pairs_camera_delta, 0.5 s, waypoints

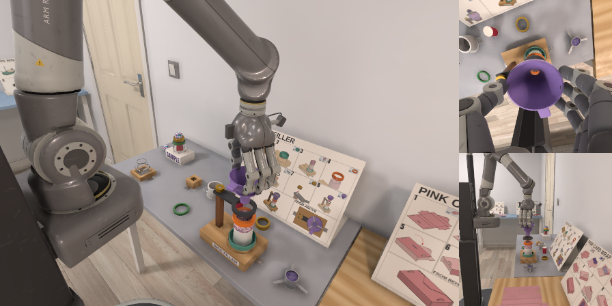R 46 58 647, -3 87 49, 46 45 -77, 88, tips 0 -58 176, 30 46 178, 0 54 178, -30 46 178. Camera 654, 3 -87 -49

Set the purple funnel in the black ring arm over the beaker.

position x=-2 y=+44 z=+24 rotation rx=-0.1 ry=-0.1 rz=+0.0 grip=-14 thumb thumb_x=+0 thumb_y=+15 thumb_z=-1 index index_x=+0 index_y=-6 index_z=-1 middle middle_x=+0 middle_y=-15 middle_z=-1 ring ring_x=+0 ring_y=-6 ring_z=-1
